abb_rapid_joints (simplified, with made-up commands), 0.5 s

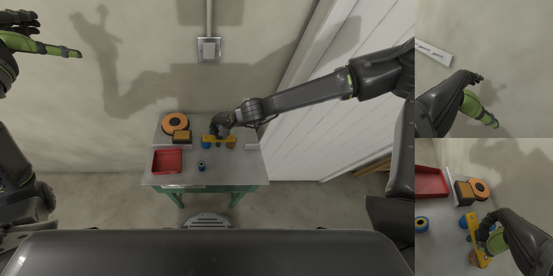R joints 112 29 -133 115 -127 29 -113, 453 -51 89, 0 -1 -100, 73 68 -1, 31, tips 14 23 124, 24 69 125, 5 70 126, -10 43 56, -22 42 51. L joints 29 46 18 140 30 -81 85, 462 347 442, 88 -38 -30, -48 -77 -43, 96, tips 15 12 123, 21 -106 124, 4 -106 125, -13 -107 122, -28 -104 102. Torso joints 463. Base. Head 0 54. Camera 96 2 562, 58 0 -81, 0 -100 0
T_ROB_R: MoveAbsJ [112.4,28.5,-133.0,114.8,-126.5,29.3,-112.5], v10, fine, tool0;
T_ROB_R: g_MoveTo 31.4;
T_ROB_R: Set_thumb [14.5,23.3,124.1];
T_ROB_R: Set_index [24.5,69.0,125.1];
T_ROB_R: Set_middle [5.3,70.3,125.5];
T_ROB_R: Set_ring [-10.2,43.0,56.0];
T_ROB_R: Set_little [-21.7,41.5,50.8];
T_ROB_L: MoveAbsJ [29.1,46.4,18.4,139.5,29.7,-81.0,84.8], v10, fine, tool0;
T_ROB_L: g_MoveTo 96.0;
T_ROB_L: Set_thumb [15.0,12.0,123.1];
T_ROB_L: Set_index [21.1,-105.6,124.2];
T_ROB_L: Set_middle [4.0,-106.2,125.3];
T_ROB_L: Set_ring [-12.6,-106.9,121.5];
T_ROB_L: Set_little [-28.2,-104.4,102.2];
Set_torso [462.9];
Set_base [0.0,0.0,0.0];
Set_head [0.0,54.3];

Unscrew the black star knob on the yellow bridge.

T_ROB_R: MoveAbsJ [111.0,29.5,-131.0,114.7,-126.0,31.3,-113.2], v20, fine, tool0;
T_ROB_R: g_MoveTo 36.3;
T_ROB_R: Set_thumb [14.6,19.7,124.1];
T_ROB_R: Set_index [24.2,72.8,125.1];
T_ROB_R: Set_middle [5.3,73.8,125.6];
T_ROB_R: Set_ring [-10.3,42.6,56.0];
T_ROB_R: Set_little [-21.3,41.5,50.8];
T_ROB_L: MoveAbsJ [29.3,46.5,18.2,139.6,29.6,-81.1,84.9], v10, fine, tool0;
